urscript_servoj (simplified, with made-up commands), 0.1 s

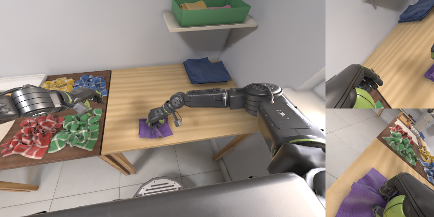R joints 69 29 -104 86 102 -33 -47, 432 -19 801, 1 3 -100, 1 100 3, 9, tips 17 40 121, 21 65 126, 4 64 126, -13 59 122, -28 60 109. L joints 109 69 -122 129 50 -45 58, 445 221 1000, 9 -4 -99, -93 35 -10, 50, tips 15 -14 125, 21 -80 126, 4 -79 125, -13 -80 122, -28 -82 109. Torso joints 470. Base. Head -8 54. Camera 95 -8 1430, 58 -8 -81, -14 -99 0
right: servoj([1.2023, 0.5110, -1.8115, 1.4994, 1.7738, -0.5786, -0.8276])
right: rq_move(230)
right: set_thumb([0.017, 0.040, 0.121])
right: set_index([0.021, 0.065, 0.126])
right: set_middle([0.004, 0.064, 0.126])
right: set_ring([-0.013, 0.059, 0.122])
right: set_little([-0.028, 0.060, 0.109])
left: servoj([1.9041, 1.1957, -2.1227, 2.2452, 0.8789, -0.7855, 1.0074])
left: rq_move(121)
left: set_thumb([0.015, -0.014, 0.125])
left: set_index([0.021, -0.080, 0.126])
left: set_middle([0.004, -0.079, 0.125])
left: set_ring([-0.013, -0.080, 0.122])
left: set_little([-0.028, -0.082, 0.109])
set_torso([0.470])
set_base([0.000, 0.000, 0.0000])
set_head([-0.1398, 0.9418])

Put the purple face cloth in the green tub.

right: servoj([1.2142, 0.5231, -1.8101, 1.5203, 1.7673, -0.5859, -0.8120])
right: rq_move(255)
right: set_thumb([0.019, 0.058, 0.113])
right: set_index([0.020, 0.046, 0.120])
right: set_middle([0.004, 0.054, 0.121])
right: set_ring([-0.013, 0.057, 0.122])
right: set_little([-0.028, 0.059, 0.109])
left: servoj([1.9046, 1.1966, -2.1225, 2.2466, 0.8788, -0.7861, 1.0075])
left: set_index([0.020, -0.080, 0.125])
left: set_ring([-0.012, -0.080, 0.122])
set_base([0.000, 0.000, 0.0001])
